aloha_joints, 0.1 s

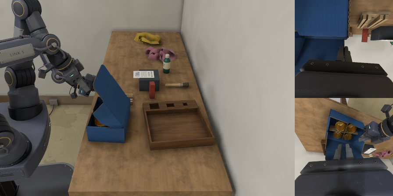R joints -31 -1 6 108 -29 60 30, 395 -95 235, 46 12 -88, -24 97 1, 12. L joints -43 26 -15 136 -154 46 153, 476 35 117, 91 -24 -34, 27 96 5, 2. Torso joints 389. Base. Camera 483 -943 772, 15 80 -58, 99 -17 2
[-0.756, 0.451, -0.254, 2.367, -2.686, 0.810, 2.670, 0.02, -0.534, -0.024, 0.111, 1.889, -0.510, 1.053, 0.521, 0.11, 0.389, 0.000, 0.000, 0.000]

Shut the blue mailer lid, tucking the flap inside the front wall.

[-0.766, 0.459, -0.258, 2.365, -2.667, 0.819, 2.653, 0.00, -0.540, -0.015, 0.114, 1.786, -0.464, 1.182, 0.305, 0.20, 0.389, 0.000, 0.000, 0.000]
